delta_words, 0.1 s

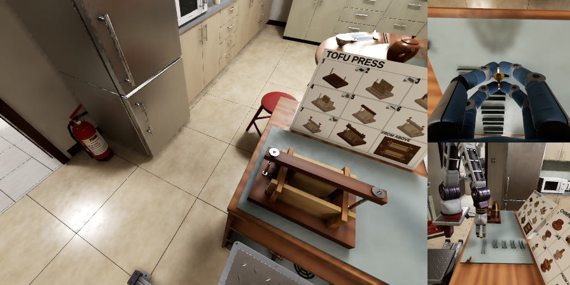R 590 466 6, 0 100 0, -91 0 43, 0, tips 18 -7 146, 18 7 146, -18 7 146, -18 -7 146. Base. Camera 534, 0 78 63, 100 0 0

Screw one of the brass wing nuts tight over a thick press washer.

R left 38 up 26 away 27 ccw 5 open 1t500521489i500470481m500470482r500529482 B500500500
